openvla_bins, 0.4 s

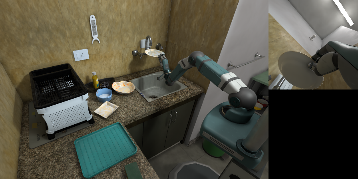R 218 -282 1279, -41 -69 59, 10 -68 -72, 0, tips 16 47 121, 20 58 125, 2 57 126. Base. Camera 762, 1 -82 -57

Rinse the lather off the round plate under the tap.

129 128 129 128 130 128 0 128 128 128 128 128 128 128 128 128 128 128 128
